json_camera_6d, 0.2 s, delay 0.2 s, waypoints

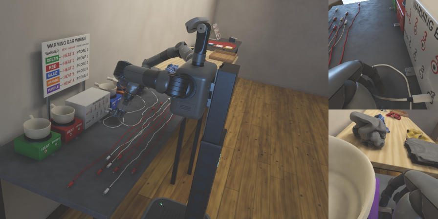R -171 -174 2262, -43 73 53, 61 -20 77, 0, tips 11 36 106, 25 57 109, 6 45 63, -14 43 57. L -305 36 1752, -49 66 58, 8 -62 78, 8, tips 17 -29 107, 25 -64 109, 6 -44 75, -13 -40 67. Base. Camera 827, 13 -90 -41
{"right": {"position": [-0.171, -0.174, 2.262], "rotation": [-0.664, -0.655, 0.360, 0.610, -0.195, 0.768], "gripper": 0.000, "thumb": [0.011, 0.036, 0.106], "index": [0.025, 0.057, 0.109], "middle": [0.006, 0.045, 0.063], "ring": [-0.014, 0.043, 0.057]}, "left": {"position": [-0.305, 0.036, 1.752], "rotation": [-0.870, -0.424, -0.250, 0.080, -0.624, 0.778], "gripper": 0.008, "thumb": [0.017, -0.029, 0.107], "index": [0.025, -0.064, 0.109], "middle": [0.006, -0.044, 0.075], "ring": [-0.013, -0.040, 0.067]}, "base": [0.000, 0.000, 0.000]}

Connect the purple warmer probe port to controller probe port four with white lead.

{"right": {"position": [-0.170, -0.173, 2.263], "rotation": [-0.664, -0.653, 0.364, 0.613, -0.197, 0.765], "gripper": 0.002, "thumb": [0.011, 0.033, 0.106], "index": [0.025, 0.060, 0.109], "middle": [0.006, 0.045, 0.063], "ring": [-0.014, 0.043, 0.057]}, "left": {"position": [-0.306, 0.035, 1.754], "rotation": [-0.873, -0.418, -0.251, 0.078, -0.628, 0.774], "gripper": 0.008, "thumb": [0.017, -0.028, 0.107], "index": [0.025, -0.064, 0.109], "middle": [0.006, -0.044, 0.075], "ring": [-0.013, -0.040, 0.066]}, "base": [0.000, 0.000, -0.001]}
